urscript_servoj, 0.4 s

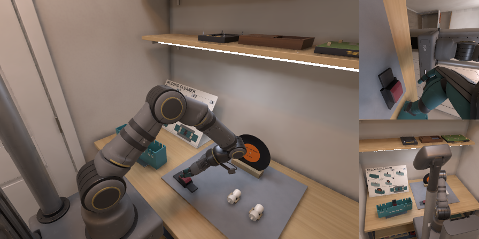R joints 9 40 -11 97 -152 -97 -43, 373 -6 89, 5 69 -72, -100 8 0, 35, tips 13 6 105, 13 72 106, 5 36 63. Torso joints 573. Base. Camera -15 -379 627, 59 64 -49, 74 -68 0
servoj([0.1580, 0.6987, -0.1997, 1.6903, -2.6491, -1.6905, -0.7472])
rq_move(143)
set_thumb([0.013, 0.006, 0.105])
set_index([0.013, 0.072, 0.106])
set_middle([0.005, 0.036, 0.063])
set_torso([0.573])
set_base([0.000, 0.000, 0.0000])

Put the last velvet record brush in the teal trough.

servoj([0.1708, 0.7376, -0.2015, 1.6653, -2.6625, -1.6864, -0.7764])
rq_move(142)
set_index([0.012, 0.072, 0.106])
set_middle([0.005, 0.036, 0.062])
